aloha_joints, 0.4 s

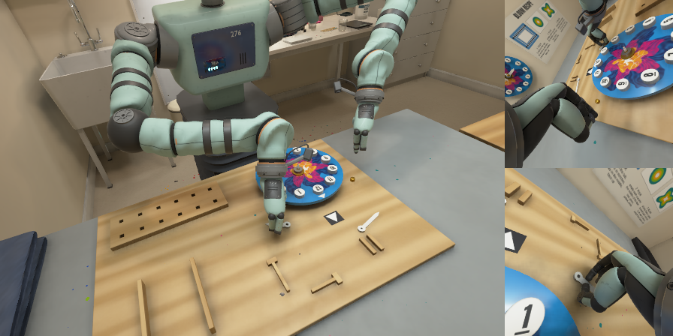R joints 76 32 -71 88 74 -114 140, 576 -82 15, 0 0 -100, 85 -52 0, 1, tips 14 28 91, 15 47 92, 5 36 57. L joints 106 76 -115 119 66 -28 53, 491 192 68, 0 0 -100, -77 64 0, 0, tips 18 -37 68, 15 -41 105, 5 -37 63. Torso joints 201. Base. Camera 915 -239 480, -74 25 -62, 40 91 -10
[1.844, 1.321, -2.011, 2.083, 1.159, -0.487, 0.930, 0.00, 0.018, -0.037, 0.068, 0.015, -0.041, 0.105, 0.005, -0.037, 0.063, 1.328, 0.556, -1.236, 1.541, 1.284, -1.995, 2.450, 0.02, 0.014, 0.028, 0.091, 0.015, 0.047, 0.092, 0.005, 0.036, 0.057, 0.201, 0.000, 0.000, 0.000]

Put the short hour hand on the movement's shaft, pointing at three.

[1.844, 1.322, -2.011, 2.083, 1.158, -0.487, 0.931, 0.00, 0.018, -0.037, 0.068, 0.015, -0.040, 0.105, 0.005, -0.037, 0.063, 1.398, 0.597, -1.193, 1.667, 1.427, -2.122, 2.486, 0.00, 0.015, 0.033, 0.089, 0.016, 0.044, 0.090, 0.005, 0.037, 0.055, 0.201, 0.000, 0.000, 0.000]
